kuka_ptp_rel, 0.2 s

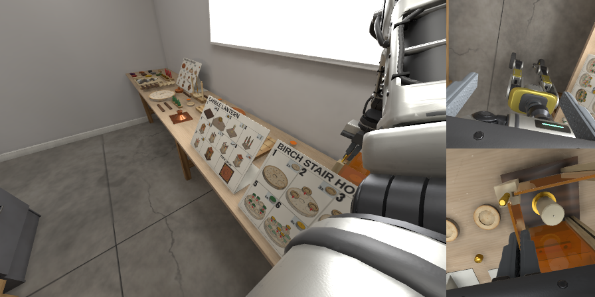R joints 142 42 112 88 31 46 -6, 174 -654 1003, 0 0 -100, -100 -1 0, 2. L joints 156 32 -105 85 145 -115 59, 306 152 1409, 0 0 -100, 0 -100 0, 110. Torso joints 490. Base. Head -35 40. Camera 110 -49 1373, 63 -44 -64, -57 -82 0

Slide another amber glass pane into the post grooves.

R: PTP_REL {A1 -1.16, A2 1.47, A3 1.43, A4 -0.60, A5 0.15, A6 -1.21, A7 0.00}
R: GRIP(0.0)
L: PTP_REL {A1 -0.05, A2 -0.20, A3 0.00, A4 -0.14, A5 0.01, A6 0.02, A7 0.01}
